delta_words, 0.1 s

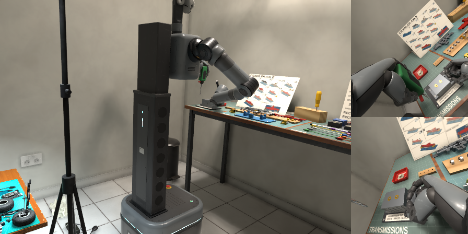R 291 283 1912, -57 46 68, 82 28 50, 0, tips 17 35 108, 24 53 109, 6 44 66, -13 42 58. L 214 95 2002, 0 100 1, -86 1 -52, 36, tips 17 -18 123, 26 -70 124, 6 -70 125, -16 -87 121. Base. Camera 1135, 1 21 98, 100 -5 0

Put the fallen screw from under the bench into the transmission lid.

R left 2 down 12 away 2 tipaway 0 open 1t501504499i500496498m500500500r500500500 L up 1 close 15t505463488i498524492m500515494r500500500 B500500500
